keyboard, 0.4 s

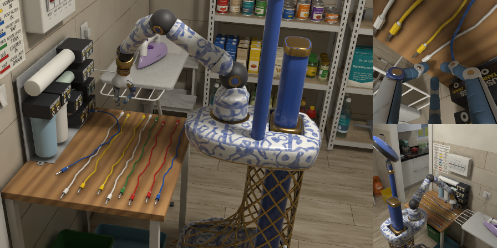R -255 982 1984, -12 98 13, -98 -10 -14, 24, tips 0 -20 147, 17 10 147, -18 10 146. Base. Camera 1075, 2 48 88, 100 -4 0

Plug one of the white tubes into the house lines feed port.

> d9 f1 w4 k6 e14 l4
